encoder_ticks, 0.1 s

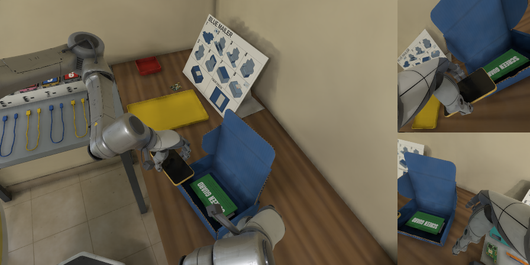R joints 40 72 -48 128 50 -54 79, 601 -230 188, -1 42 -91, 100 0 -2, 74, tips 9 -10 133, 16 112 134, 7 47 80, -11 44 71. L joints 71 42 -87 130 35 -97 112, 547 60 125, 1 4 -100, -99 -13 -1, 67, tips 11 -7 134, 26 -90 135, 7 -90 135, -11 -46 61. Torso joints 712. Base. Camera 372 -407 795, 34 59 -74, 86 -50 -1
2503,2873,1506,3508,2619,1435,2942,74,9,-10,133,16,112,134,7,47,80,-11,44,71,2854,2521,1054,3528,2442,942,3323,67,11,-7,134,26,-90,135,7,-90,135,-11,-46,61,712,0,0,2048

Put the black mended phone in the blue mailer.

2501,2873,1506,3509,2618,1436,2942,74,9,-10,133,16,112,134,7,47,80,-11,44,71,2872,2436,1060,3459,2456,949,3308,52,11,-26,133,25,-81,134,7,-81,134,-11,-46,61,713,0,0,2048
